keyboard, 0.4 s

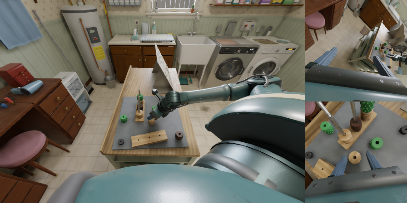R 0 495 401, -41 86 31, 59 -1 81, 58. L -523 226 -29, 0 64 77, 89 -35 29, 110. Base. Head -32 44. Camera 573, 0 70 72, 100 0 0

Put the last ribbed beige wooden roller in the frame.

R> d5 f4 s13 e2
